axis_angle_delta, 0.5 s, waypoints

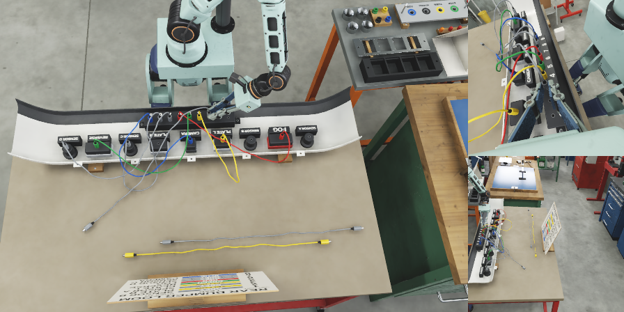R 261 84 93, 1 -71 -71, -100 0 -1, 13. Base. Camera 1012 35 1397, -41 7 -91, 7 100 5

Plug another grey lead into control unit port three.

position: 0.0 0.0 -1.4; gripper: 0.0
base: 0.0 0.0 0.0
